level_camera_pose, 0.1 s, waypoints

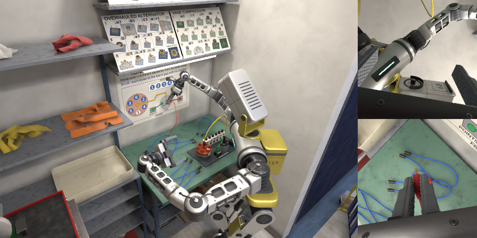R -77 693 1382, -54 83 -18, -11 14 98, 10. L -5 699 875, 72 13 68, -39 -74 55, 110. Base. Camera 1043, 0 52 86, 100 1 0
R481673595446583482489514598010 L499675469572513568461426555110 B500500500

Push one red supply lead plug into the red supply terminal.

R481673595446583482489514598000 L499675469572514568462425555110
